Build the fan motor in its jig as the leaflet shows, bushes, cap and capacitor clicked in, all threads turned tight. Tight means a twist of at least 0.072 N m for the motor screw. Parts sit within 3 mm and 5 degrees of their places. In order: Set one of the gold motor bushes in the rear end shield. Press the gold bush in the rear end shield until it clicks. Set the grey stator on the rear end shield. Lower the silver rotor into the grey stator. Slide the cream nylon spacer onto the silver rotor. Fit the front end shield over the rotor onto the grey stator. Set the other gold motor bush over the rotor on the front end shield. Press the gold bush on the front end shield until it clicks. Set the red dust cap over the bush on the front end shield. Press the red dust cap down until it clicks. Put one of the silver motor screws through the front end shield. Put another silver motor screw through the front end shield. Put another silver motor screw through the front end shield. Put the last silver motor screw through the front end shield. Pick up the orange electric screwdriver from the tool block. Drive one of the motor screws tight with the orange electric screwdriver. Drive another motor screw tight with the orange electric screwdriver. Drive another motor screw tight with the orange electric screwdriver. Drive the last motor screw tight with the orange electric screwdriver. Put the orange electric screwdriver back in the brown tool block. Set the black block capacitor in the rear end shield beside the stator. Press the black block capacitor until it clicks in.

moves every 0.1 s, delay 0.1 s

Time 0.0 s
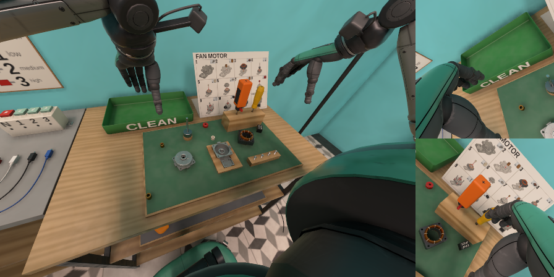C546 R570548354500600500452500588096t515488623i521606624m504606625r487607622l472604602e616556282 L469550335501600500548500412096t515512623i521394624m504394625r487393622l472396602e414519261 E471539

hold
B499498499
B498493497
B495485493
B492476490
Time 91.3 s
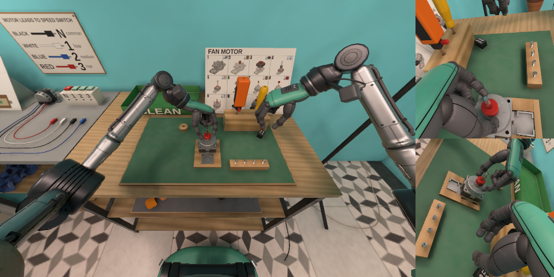C547 R552576337500600500403500526020t515529624i523564625m506564625r490540566l479539559e607569269 L501590340517591463411498454021t515478625i515428626m506457574r490460566l479461559e425576285 E500539

L496489504
L495493508501500499500
L496497507
L498499503
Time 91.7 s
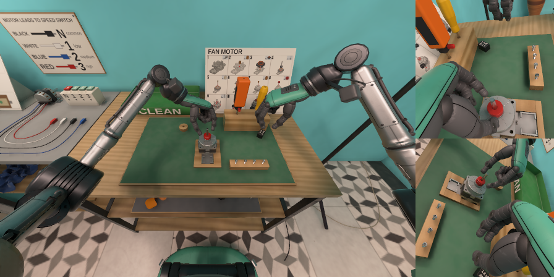C547 R552576337500600500403500526020t515529624i523564625m506564625r490540566l479539559e607569269 L500587342518591464411499454021t515478625i515428626m506457574r490460566l479461559e425574286 E500539

hold
Lt500497500i500504500
Lt500494500i500506500
Li500506500
Lt500495500i500506500
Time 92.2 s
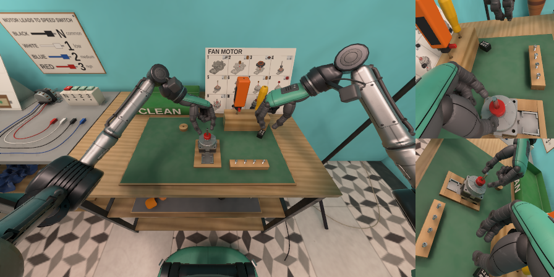C547 R552576337500600500403500526020t515529624i523564625m506564625r490540566l479539559e607569269 L499587342519591464411500454018t515477625i515430626m506457574r490460566l479461559e425574286 E500539

Lt500495500i500506500
Lt500495500i500507500
Lt500496500i500507500
Lt500495500i501507500
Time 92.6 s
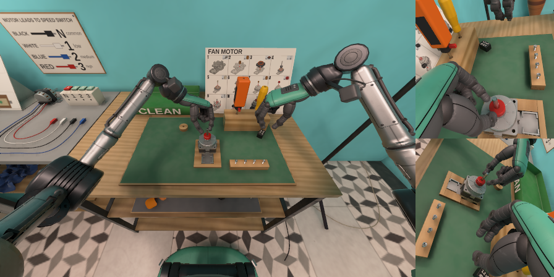C547 R552576337500600500403500526020t515529624i523564625m506564625r490540566l479539559e607569269 L499587342519591464411500454007t515469625i516438626m506457574r490460566l479461559e425574286 E500539

Lt500495500i501507500
Lt500495500i501507499
Lt500495500
Lt500495500
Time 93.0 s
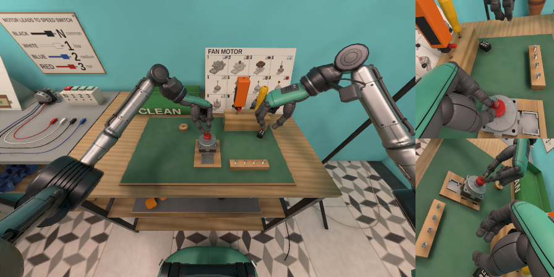C547 R552576337500600500403500526020t515529624i523564625m506564625r490540566l479539559e607569269 L499587342519591464411500454000t515463625i516447626m506457574r490460566l479461559e425574286 E500539

Lt500494500
Lt500495498i501505498m500500499r500500499
Lt500495498i501506498m500500497r500500497l500499498
Ll501500497
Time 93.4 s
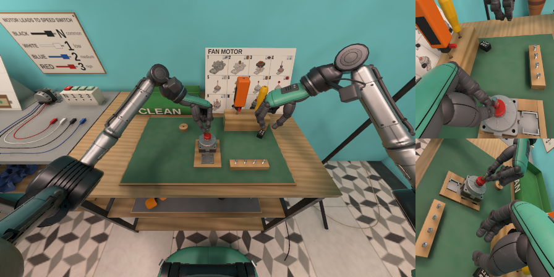C547 R552576337500600500403500526020t515529624i523564625m506564625r490540566l479539559e607569269 L499587342519591464411500454000t515460625i517448626m506457574r490460566l479461559e425574286 E500539

Lm500500497r500500497l501500497
Lm500500497l500500498
L500501499r499499498l500499499
L501504497m500500498
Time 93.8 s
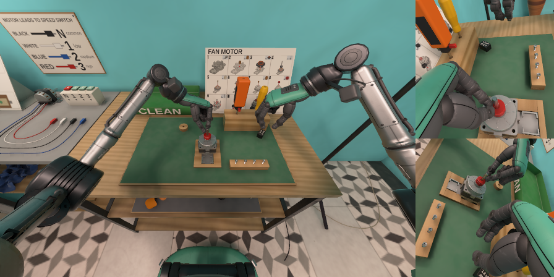C547 R552576337500600500403500526020t515529624i523564625m506564625r490540566l479539559e607569269 L499587342519591464411500454000t515460625i517449625m506457570r490460562l479461556e425574286 E500539

L502507496
L502510495i501504498
L502514495t501492497i502508497m500500499r500499499l500500499
L503518494m500499498r500499498l500500498
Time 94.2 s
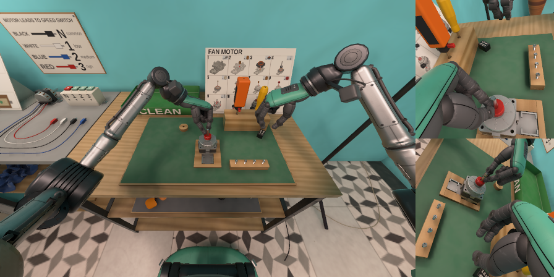C547 R552576337500600500403500526020t515529624i523564625m506564625r490540566l479539559e607569269 L500588342519592465412501453000t515460625i517449625m506457568r490459561l479460555e425575286 E500539

L503520493m500499498r500499497l500499498
Li500508498m500499498
Lm500500498l500499499
hold
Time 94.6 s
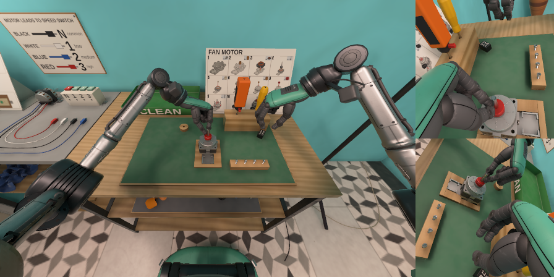C547 R552576337500600500403500526020t515529624i523564625m506564625r490540566l479539559e607569269 L500588342520592466412502453000t515461624i517450625m506455566r490458558l478459553e425575285 E500539

hold
L501511497
L500503500
L498497504
L496492507r500499499
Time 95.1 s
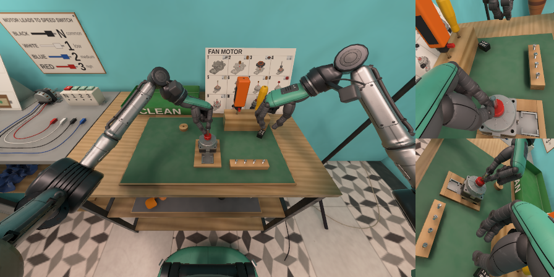C547 R552576337500600500403500526020t515529624i523564625m506564625r490540566l479539559e607569269 L500588342519592465411500453000t515461624i517450625m506456565r490458558l478458553e425575286 E500539

L496491506
Lr500500499
hold
hold
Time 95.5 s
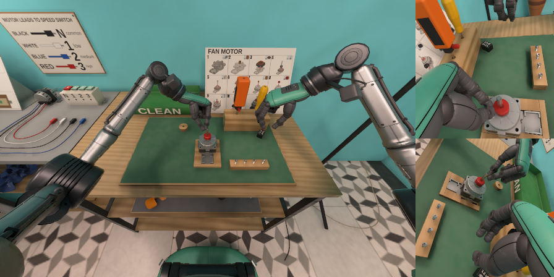C547 R552576337500600500403500526020t515529624i523564625m506564625r490540566l479539559e607569269 L499586344519591464411500454000t515461624i517450625m506456565r490457557l478458553e425573287 E500539

L500491500t501488496i502511496r500500501
L501482499t501486495i502512495m500500501l501501501
L504477496502503500500t501492497i501507497m500500503r500500502
L509480491504506500500t501503499i500494500m500500506r500502504l501503503
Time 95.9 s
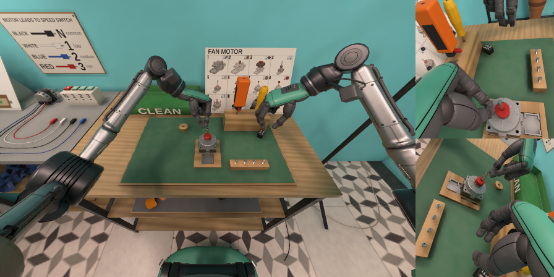C547 R552576337500600500403500526020t515529624i523564625m506564625r490540566l479539559e607569269 L499581344519592464411500454000t514460624i517450625m506456565r490458558l478459553e425572288 E500539

L518488483507511499500t501510500i499486501m500501508r500503505l500501503
L526495476509514499500t500510501m500500506
L529502472510516499500m500500502r500501503l500500502
L529505472510517500500t500503500i499497500m500500501r500500502
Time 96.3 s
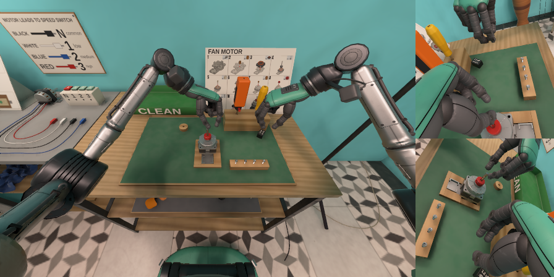C547 R552576337500600500403500526020t515529624i523564625m506564625r490540566l479539559e607569269 L505577338515594470406504466005t515468624i516439626m506456573r490461563l478461556e428571289 E500539

L528510473509517500500l500500502
L528514474510516499500r500499501l501500502
L526519475510516499500r500499501e507508496
L523522476510517499500
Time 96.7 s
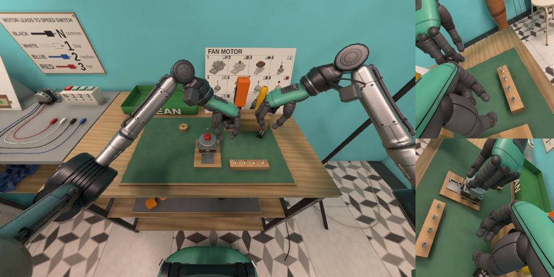C547 R552576337500600500403500526020t515529624i523564625m506564625r490540566l479539559e607569269 L516581328510598481401508489009t515470624i515437626m506456574r490460565l478461558e432574288 E500539

L519527480510517499500l500500501
L515531485509516499500
L509531491508513499500t500499500
L504525495506510499500
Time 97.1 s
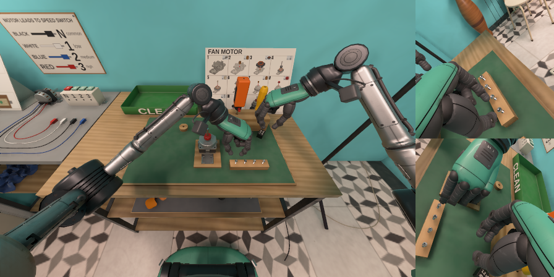C547 R552576337500600500403500526020t515529624i523564625m506564625r490540566l479539559e607569269 L525593319508600494402508516009t515470624i515437626m506456574r490460566l479461560e435578286 E500539

L500515498
hold
hold
hold
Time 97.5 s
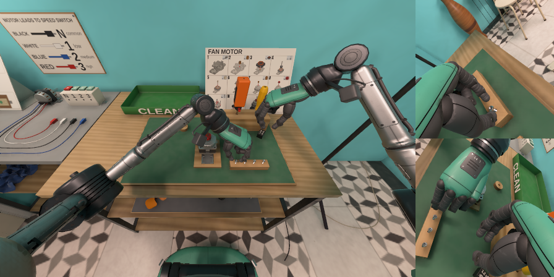C547 R552576337500600500403500526020t515529624i523564625m506564625r490540566l479539559e607569269 L526598319508600498403508523008t515469624i515437626m506456574r490460566l479461560e435580284 E500539

hold
hold
L500499500
hold
hold
L500499500
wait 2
L501506501501500500500
L502512501
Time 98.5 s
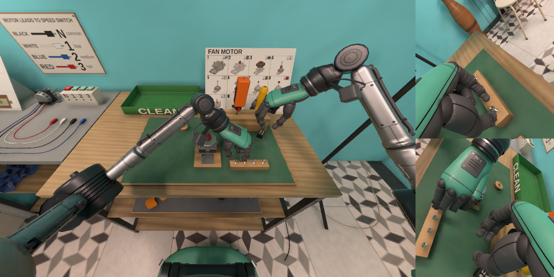C547 R552576337500600500403500526020t515529624i523564625m506564625r490540566l479539559e607569269 L526598319508600498403508523008t515469624i515437626m506456574r490460566l479461560e435580284 E500539

L501510501
L500504500
L500500500
hold
hold
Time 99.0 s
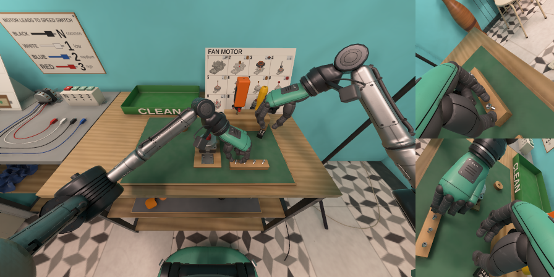C547 R552576337500600500403500526020t515529624i523564625m506564625r490540566l479539559e607569269 L526601319508600498403508523008t515469624i515437626m506456574r490460566l479461560e435581284 E500539

Lt500496500i501505500
hold
Li501506500
Lt500497500i500505500
Lt500497501i500505500
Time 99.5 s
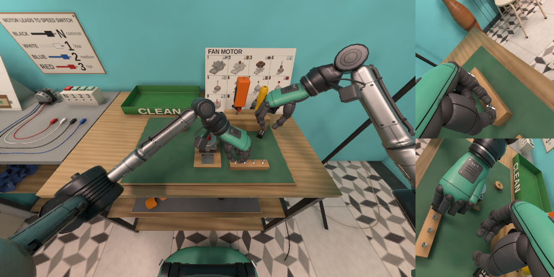C547 R552576337500600500403500526020t515529624i523564625m506564625r490540566l479539559e607569269 L526601319508600499403508523001t515466624i516442626m506456574r490460566l479461560e435581284 E500539

Li500506499
Lt500499499i501504498l500500499
Lm500500498r500500499
Li500502499r500500498l500500498
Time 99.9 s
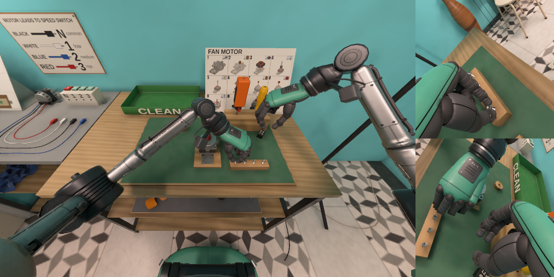C547 R552576337500600500403500526020t515529624i523564625m506564625r490540566l479539559e607569269 L526601319508600499403508523000t515466625i516445626m506456574r490460566l478461559e435581284 E500539

Lm500500498
hold
hold
L500491500
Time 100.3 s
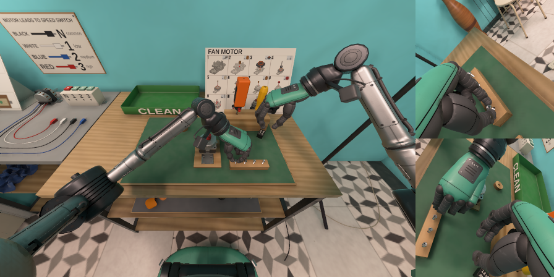C547 R552576337500600500403500526020t515529624i523564625m506564625r490540566l479539559e607569269 L526601319508600498403508523000t515466624i516445626m506456572r490460564l478461558e435581284 E500539

L500481500
L500473500500497500500
L500471500500494500500
L497465501500488500500
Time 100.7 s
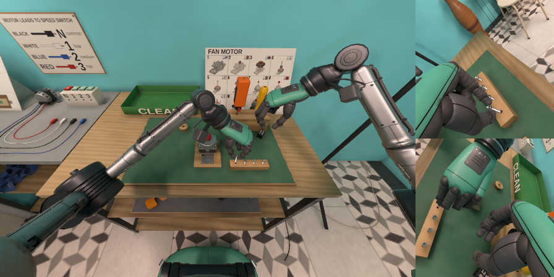C547 R552576337500600500403500526020t515529624i523564625m506564625r490540566l479539559e607569269 L526594319508600499402508520000t515466624i516445626m506456572r490460564l478461558e435579285 E500539

L494459504500484500500
L489457508500481500500
L485459512500481500500
L480464517500481500500
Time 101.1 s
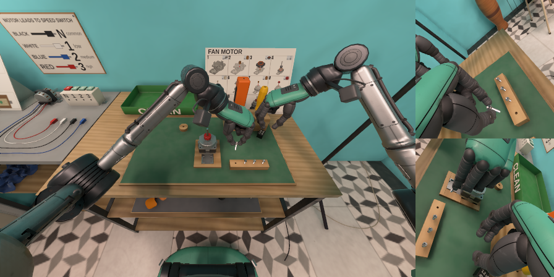C547 R552576337500600500403500526020t515529624i523564625m506564625r490540566l479539559e607569269 L524580321508600500400508501000t515466624i516445626m506456572r490460564l478461558e433575288 E500539

L475469521500481500500
L470477525500480500500
L467485527500480500500
L466496528500481500500
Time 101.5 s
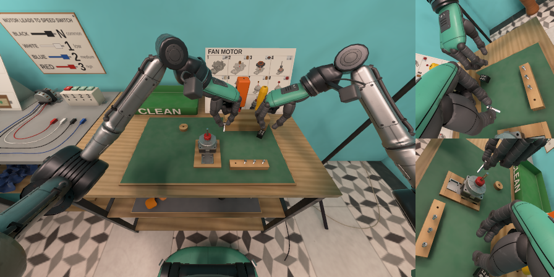C547 R552576337500600500403500526020t515529624i523564625m506564625r490540566l479539559e607569269 L512566331508600503405508471000t515466624i516445626m506456572r490460564l478461558e428570290 E500539

L466506528501481500500
L469517526501481501500
L473526522500481501500
L480534516500481500500
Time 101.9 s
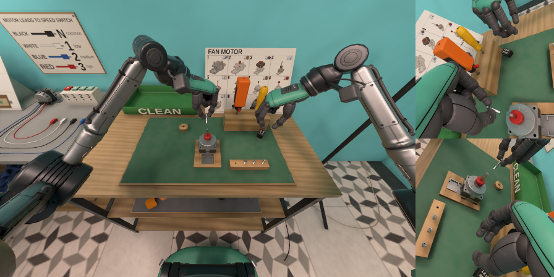C547 R552576337500600500403500526020t515529624i523564625m506564625r490540566l479539559e607569269 L499570342506600505416508446000t515466624i516445626m506456572r490460564l478461558e420570287 E500539

L487539511500482500500
L493535505501486500500
L498527502501491500500
L500515500
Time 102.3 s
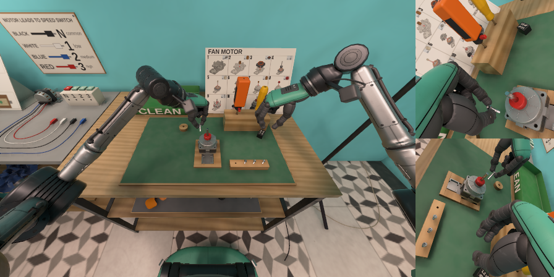C547 R552576337500600500403500526020t515529624i523564625m506564625r490540566l479539559e607569269 L494583346506600506429508430000t515466624i516445626m506456572r490460564l478461558e416576280 E500539

hold
hold
hold
L500503500499500501500
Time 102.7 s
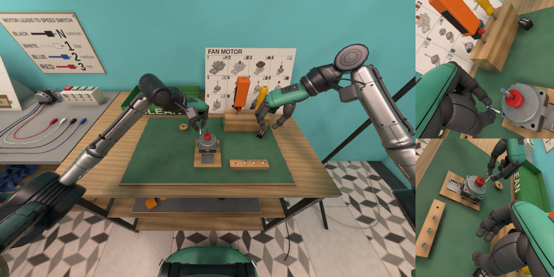C547 R552576337500600500403500526020t515529624i523564625m506564625r490540566l479539559e607569269 L494587346505600507432508428000t515466624i516445626m506456572r490460564l478461558e416578279 E500539

L500506500
L501508500499500501500
L501508499499500501500
L501507499499500501500
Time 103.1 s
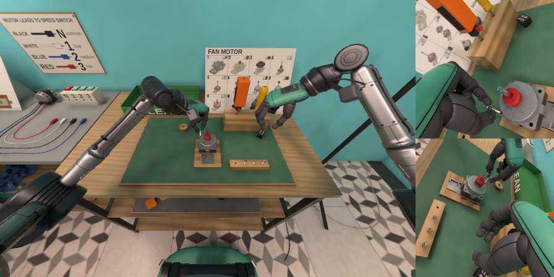C547 R552576337500600500403500526020t515529624i523564625m506564625r490540566l479539559e607569269 L494590346504600505432507427000t515466624i516445626m506456572r490460564l478461558e416578279 E500539

L500505500
L500503500
L500502500
hold
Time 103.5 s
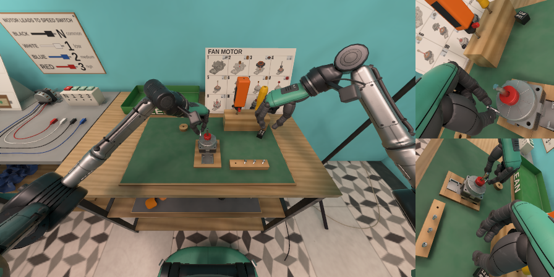C547 R552576337500600500403500526020t515529624i523564625m506564625r490540566l479539559e607569269 L494592346503600505431506427000t515466624i516445626m506456572r490460564l478461558e416579278 E500539

hold
L500500500
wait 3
L500500499
hold
L500502499
L500502500
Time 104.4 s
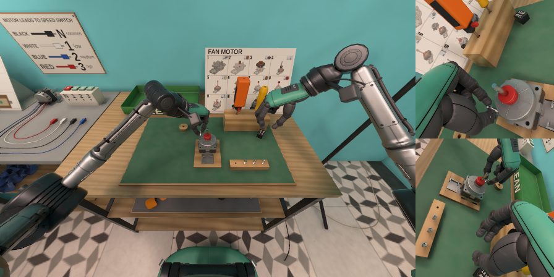C547 R552576337500600500403500526020t515529624i523564625m506564625r490540566l479539559e607569269 L494592346503600505431506427000t515466624i516445626m506456572r490460564l478461558e416579278 E500539

L500502500
L500501500
hold
hold
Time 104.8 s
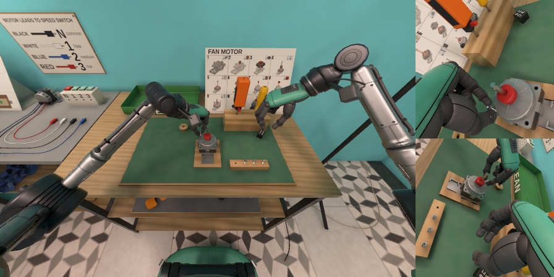C547 R552576337500600500403500526020t515529624i523564625m506564625r490540566l479539559e607569269 L494593346503600505431506427000t515466624i516445626m506456572r490460564l478461558e416579278 E500539

hold
L500503500501500500500t500495499i500503499m500500499r500499499l501499499
L500506500m500500498r500499498l501499498
L499508500m500500498
L499509500t501496499i501504499m500500498r500500498
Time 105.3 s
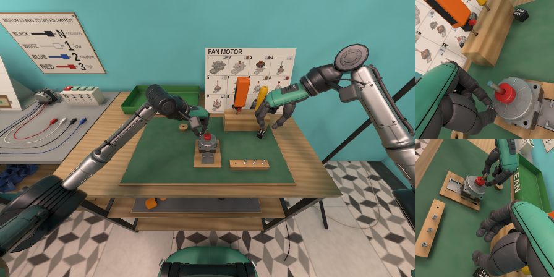C547 R552576337500600500403500526020t515529624i523564625m506564625r490540566l479539559e607569269 L495595346503600505431506427000t515465624i516445626m506456570r490459563l479460556e416580277 E500539

L500508500l500500499
L501505500
L500502500
Lt500497499i500503499
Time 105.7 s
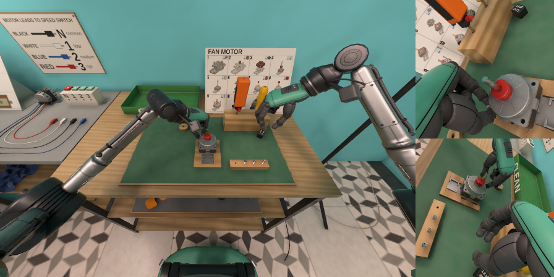C547 R552576337500600500403500526020t515529624i523564625m506564625r490540566l479539559e607569269 L494597346503600506431506427000t515465624i517445626m506456569r490459561l479460555e416581276 E500539

Lt500499500i500501500
Lt500501500i500499500
Lt500502500i500499500
Lt500502500i500498500
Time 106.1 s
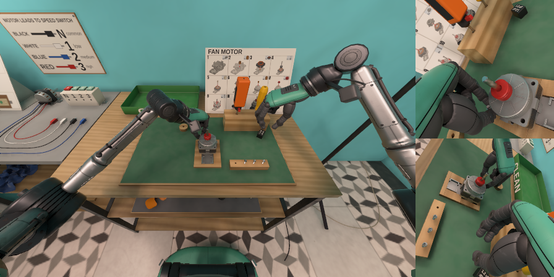C547 R552576337500600500403500526020t515529624i523564625m506564625r490540566l479539559e607569269 L494597346503600505431506427001t515466624i516444626m506456569r490459561l479460555e415581276 E500539

Lt500503500i500497500
Lt500504500i499495500
Lt500505500
Lt501504500i500498500
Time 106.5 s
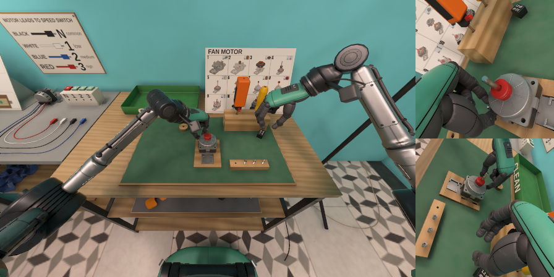C547 R552576337500600500403500526020t515529624i523564625m506564625r490540566l479539559e607569269 L494597346503600505431506427004t515468624i516441626m506456569r490459561l479460555e415581276 E500539

Lt501502500
Lt500499500i500499500m500500501r500500501l500500501
Li500498500m500500502r500500502l500500502
Lt500498500i499498500
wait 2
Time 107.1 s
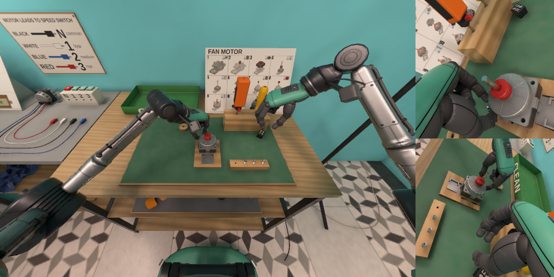C547 R552576337500600500403500526020t515529624i523564625m506564625r490540566l479539559e607569269 L494598346503600505431506427008t515470624i516438626m506456571r490459563l478460557e415581276 E500539

L500490500
L500481500t500501500i500499500m500500501r500500501l500501501
L501474500500499500500t500500501m500500502r500500502
L502472498500497500500m500500502l500500501
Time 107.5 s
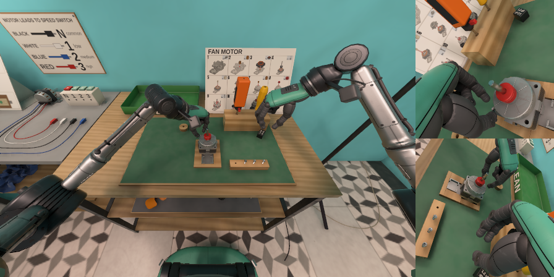C547 R552576337500600500403500526020t515529624i523564625m506564625r490540566l479539559e607569269 L494593346503600505432506427009t515470624i515437626m506456572r490459564l478461558e416580277 E500539

L507465495500493500500t500499500m500500502r500500502l501500501
L514460491500490500500l501500501
L525460483501487500500
L534466476501486500500l500500501
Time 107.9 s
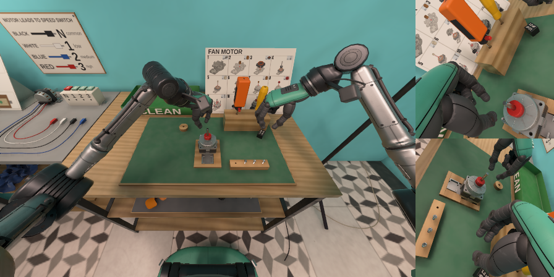C547 R552576337500600500403500526020t515529624i523564625m506564625r490540566l479539559e607569269 L498579344503600506440506420008t515469624i516437626m506456574r490459566l479461559e419576282 E500539

L542477471501485500500
L546490468500486500500e539493515
L547504467500486499500e532489514
L545515469500486499500e525483514
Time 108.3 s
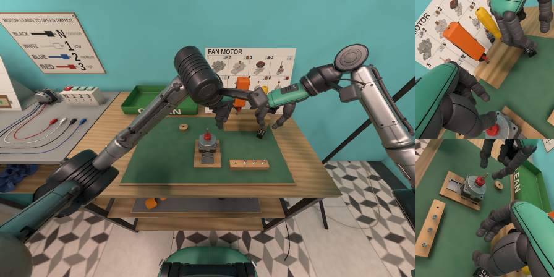C547 R552576337500600500403500526020t515529624i523564625m506564625r490540566l479539559e607569269 L513571334502600507455507411008t515469624i516437626m506456574r490459566l479461560e433573289 E500539

L540528473501485499500e520481513
L533537477500485500500e519484509
L523545483500486500500e517498502
L516545488500487499500e515511495
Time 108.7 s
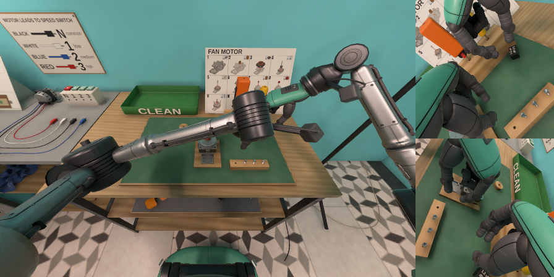C547 R552576337500600500403500526020t515529624i523564625m506564625r490540566l479539559e607569269 L531583322501600508476508403008t515469624i516437626m506456574r490459566l479461560e442566294 E500539

L509540493500490499500
L503528498500493499500
L500515499
hold
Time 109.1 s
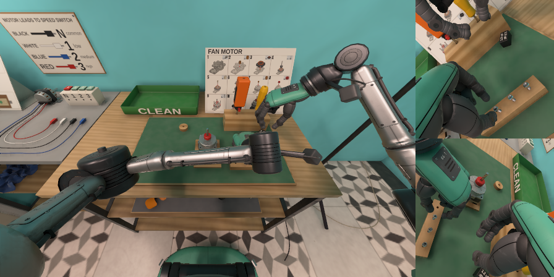C547 R552576337500600500403500526020t515529624i523564625m506564625r490540566l479539559e606569269 L534596319500600508488508401008t515469624i516437626m506456574r490459566l479461560e447570292 E500539

L500500500
hold
hold
L501506499
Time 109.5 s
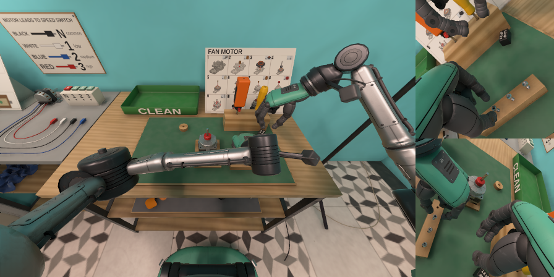C547 R552576337500600500403500526020t515529624i523564625m506564625r490540566l479539559e607569269 L534598319501600508489508401008t515469624i516437626m506456574r490459566l479461560e447571292 E500539

L502511500
L502510500500499500500
hold
hold
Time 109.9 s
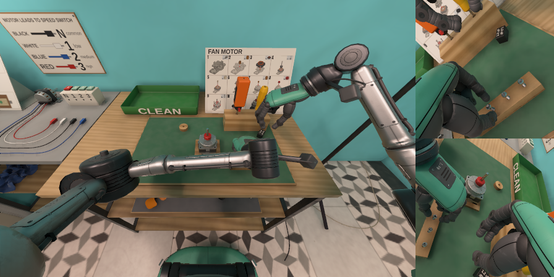C547 R552576337500600500403500526020t515529624i523564625m506564625r490540566l479539559e607569269 L534601319501600508490508401008t515469624i516437626m506456574r490459566l479461560e447572291 E500539

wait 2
L499499500t500498500i500504500
Lt500496500i501506500
Lt500496500i501506500
Lt500496500i501506500
